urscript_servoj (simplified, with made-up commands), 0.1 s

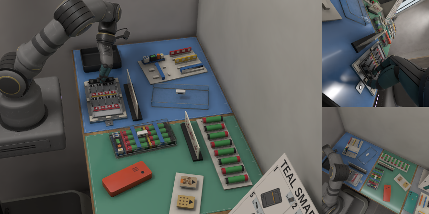R joints -164 -43 -116 110 -44 100 153, 317 120 30, -34 -1 -94, -1 -100 2, 10, tips 13 23 105, 12 55 106, 5 36 59. Torso joints 471. Base. Camera 228 -1201 1043, 16 74 -66, 98 -21 1
servoj([-2.8631, -0.7513, -2.0206, 1.9155, -0.7633, 1.7515, 2.6754])
rq_move(224)
set_thumb([0.013, 0.023, 0.105])
set_index([0.012, 0.055, 0.106])
set_middle([0.005, 0.036, 0.059])
set_torso([0.471])
set_base([0.000, 0.000, 0.0000])

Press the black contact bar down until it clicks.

servoj([-2.8600, -0.7491, -2.0194, 1.9162, -0.7631, 1.7521, 2.6730])
rq_move(222)
set_middle([0.005, 0.036, 0.061])
set_base([0.000, 0.000, -0.0001])
